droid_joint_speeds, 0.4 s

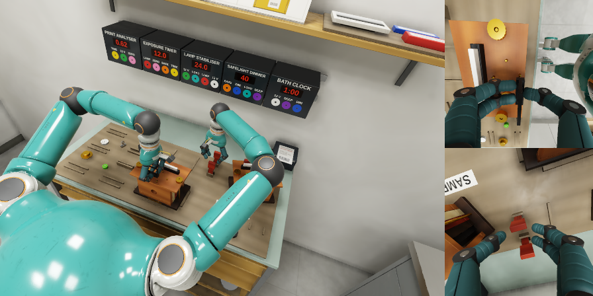R joints 132 59 -93 84 111 -87 -25, 569 -154 120, 0 0 -100, 24 97 0, 42, tips 0 -30 145, 12 29 147, -12 29 146. L joints 131 45 -66 115 -67 96 -80, 351 -1 163, 0 0 -100, -100 3 0, 8, tips 0 14 129, 12 -11 130, -12 -11 130. Torso joints 378. Base. Camera -101 -327 823, 72 15 -68, 32 -94 13

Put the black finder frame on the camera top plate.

[0.00, 0.00, 0.00, 0.00, 0.00, 0.00, 0.00, 0.66, 0.000, 0.000, 0.000, 0.000, 0.000, 0.000, 0.000, 0.000, 0.000, -0.05, -0.01, -0.03, 0.05, -0.06, -0.04, 0.03, 1.00, 0.000, 0.000, 0.000, 0.000, 0.000, 0.000, 0.000, 0.000, 0.000, 0.000, 0.000, 0.000, 0.000]
